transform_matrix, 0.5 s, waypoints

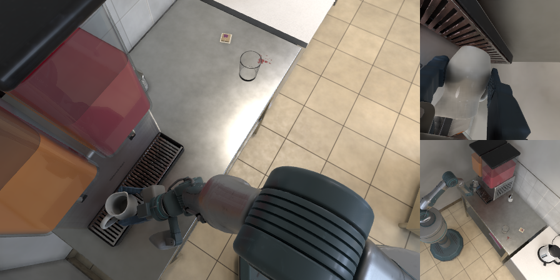R 694 158 102, 59 60 -54, -72 70 0, 74. Camera 466 51 842, 19 -29 -94, -85 -53 -1
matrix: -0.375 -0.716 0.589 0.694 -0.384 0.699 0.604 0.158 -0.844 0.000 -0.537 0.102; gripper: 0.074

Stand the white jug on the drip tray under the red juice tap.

matrix: -0.482 -0.430 0.764 0.720 -0.230 0.903 0.363 0.050 -0.846 0.000 -0.534 0.102; gripper: 0.063
